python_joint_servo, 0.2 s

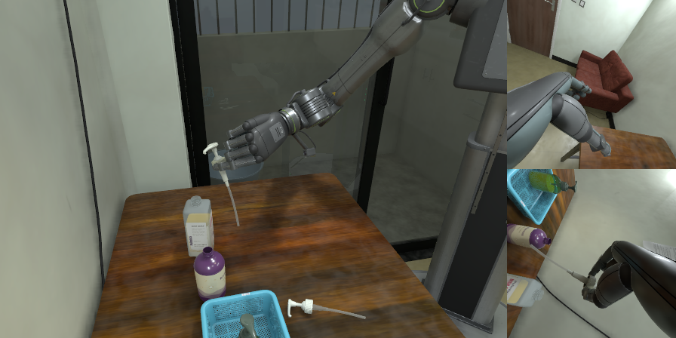R joints -9 39 128 -14 -59 -15, 532 -560 291, 42 -81 -42, 91 40 13, 14, tips 18 34 147, 18 77 148, 8 54 75, -12 51 67, -26 49 60. L joints 10 19 128 2 -77 94, 644 322 328, 71 -47 -52, -51 -85 8, 114, tips 18 13 147, 25 -124 148, 5 -124 149, -15 -125 145, -33 -123 122. Torso joints 820. Camera 1051 -113 647, -72 -50 -48, -56 83 -2
right.servo_j([-0.149, 0.688, 2.243, -0.239, -1.024, -0.265])
right.gripper.move(0.014)
right.move_thumb(0.018, 0.034, 0.147)
right.move_index(0.018, 0.077, 0.148)
right.move_middle(0.008, 0.054, 0.075)
right.move_ring(-0.012, 0.051, 0.067)
right.move_little(-0.026, 0.049, 0.060)
left.servo_j([0.173, 0.334, 2.238, 0.028, -1.342, 1.637])
left.gripper.move(0.114)
left.move_thumb(0.018, 0.013, 0.147)
left.move_index(0.025, -0.124, 0.148)
left.move_middle(0.005, -0.124, 0.149)
left.move_ring(-0.015, -0.125, 0.145)
left.move_little(-0.033, -0.123, 0.122)
torso.move(0.820)

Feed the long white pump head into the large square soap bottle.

right.servo_j([-0.147, 0.741, 2.239, -0.397, -1.009, -0.278])
right.gripper.move(0.000)
right.move_thumb(0.020, 0.057, 0.140)
right.move_index(0.021, 0.057, 0.142)
right.move_middle(0.008, 0.053, 0.075)
left.servo_j([0.173, 0.333, 2.239, 0.027, -1.343, 1.637])
